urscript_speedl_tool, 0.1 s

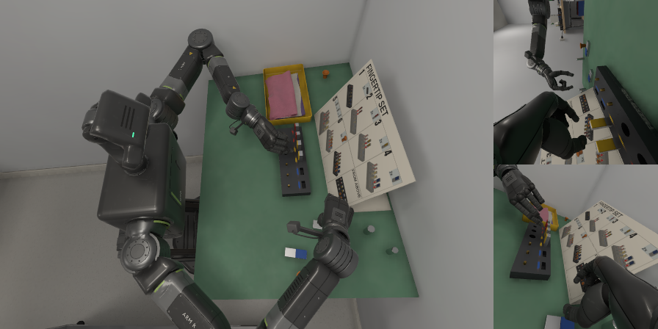R 129 738 200, -7 97 24, 44 -19 88, 25, tips 15 19 124, 16 75 125, 6 44 74, -10 40 66, -21 39 59. L 40 730 432, 84 54 -1, -8 15 99, 15, tips 15 -26 124, 15 -68 126, 6 -43 74, -10 -40 66, -21 -39 60. Base. Camera 846, -13 89 45, 99 14 0

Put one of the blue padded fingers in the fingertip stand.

speedl(in_tool([-0.040, -0.023, 0.011, 0.15, 0.13, -0.23]), a=5) # right
rq_move(188) # right
set_thumb([0.000, 0.000, 0.000]) # right
set_index([0.000, 0.000, 0.000]) # right
set_middle([0.000, 0.000, 0.000]) # right
set_ring([0.000, 0.000, 0.000]) # right
set_little([0.000, 0.000, 0.000]) # right
speedl(in_tool([-0.029, 0.035, -0.008, -0.09, 0.39, -0.44]), a=5) # left
rq_move(216) # left
set_thumb([0.000, 0.000, 0.000]) # left
set_index([0.000, 0.000, 0.000]) # left
set_middle([0.000, 0.000, 0.000]) # left
set_ring([0.000, 0.000, 0.000]) # left
set_little([0.000, 0.000, 0.000]) # left
set_base([0.000, 0.000, 0.00])
